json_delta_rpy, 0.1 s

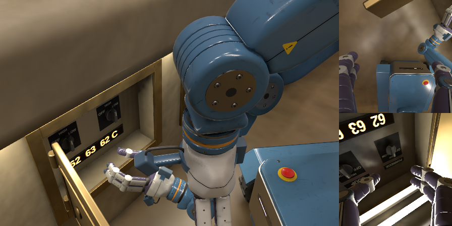R 659 -131 318, 87 -36 35, 32 93 16, 54, tips 0 -36 145, 12 35 147, -12 35 147. L 516 156 518, -3 -7 -100, 2 -100 7, 126, tips 0 75 145, 12 -74 147, -12 -74 147. Camera 590 406 891, -9 -78 -62, -99 10 1

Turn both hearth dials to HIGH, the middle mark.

{"right": {"position": {"x": -0.8, "y": -0.6, "z": 0.1}, "rotation": {"roll": -0.2, "pitch": -0.1, "yaw": -0.2}, "grip": 0.44}}
